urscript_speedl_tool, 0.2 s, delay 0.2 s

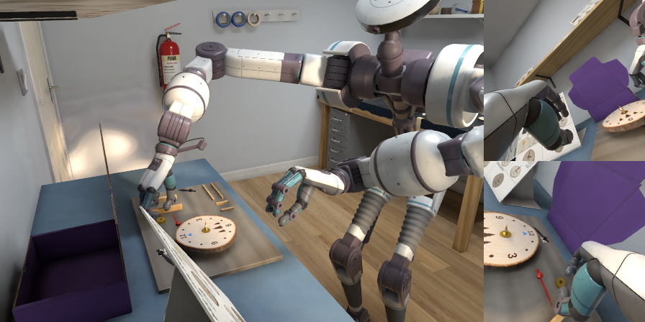R -246 517 920, 0 100 0, -52 0 -85, 15, tips 25 33 134, 26 83 136, 9 54 93. L 78 428 754, -65 58 -49, 47 81 34, 31, tips 21 -32 153, 30 -83 155, 6 -84 154. Base. Camera 551, -1 37 93, 100 2 0

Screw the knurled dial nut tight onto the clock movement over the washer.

speedl(in_tool([0.002, 0.003, 0.038, 0.00, 0.00, 0.00]), a=5) # right
rq_move(223) # right
set_thumb([0.000, 0.000, 0.000]) # right
set_index([0.000, 0.000, 0.000]) # right
set_middle([0.000, 0.000, 0.000]) # right
speedl(in_tool([0.000, 0.000, 0.000, 0.00, 0.00, 0.00]), a=5) # left
rq_move(189) # left
set_thumb([0.000, 0.000, 0.000]) # left
set_index([0.000, 0.000, 0.000]) # left
set_middle([0.000, 0.000, 0.000]) # left
set_base([0.000, 0.000, 0.00])
